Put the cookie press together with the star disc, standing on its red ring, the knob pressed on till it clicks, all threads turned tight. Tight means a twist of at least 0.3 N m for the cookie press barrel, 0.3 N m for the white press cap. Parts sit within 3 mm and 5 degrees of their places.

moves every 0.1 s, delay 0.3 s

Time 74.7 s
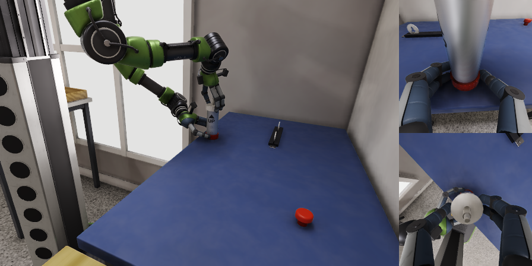C522 R516560472524597507532499405048t500469645i512532646m488535647e435505406 L515588472588534466461510409048t500533645i512469646m488467646e408511500

R501499503501558498500 L499499497500474500500
R501499502501549498500 L499500498500478500500
R501499502501532498500 L498500498500486500500
R500499501
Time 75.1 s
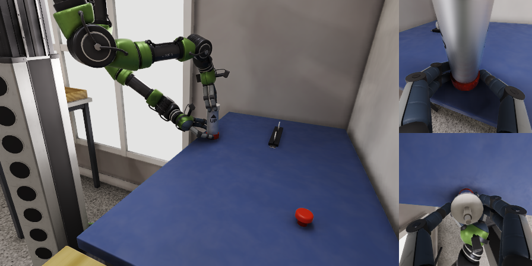C522 R517560472522597489461499408048t500469645i512532646m488535647e430506408 L516588471594534498494509401048t500533645i512469646m488467646e400511500

R499499501500506499500 L498500499
L499500499501499500500
hold
hold
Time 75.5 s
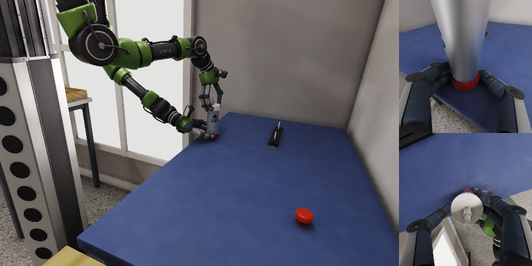C522 R517560472520597484437500422048t500469645i512532646m488535647e430506410 L515588471594534509507509401048t500532645i512468647m488467646e399511501

hold
R500498500t500508499i500493499m500491499 Lt500492499i500507499m500509499
Rt500499500i500499500m500499500 Lt500501500i500501500m500501500
R499497500t500499500i500501500m500501500 Lt500502500i500499500m500499500
R499497500500497500500t500498500i500503500m500503500 L499499500500501500500t500503500i500498500m500498500
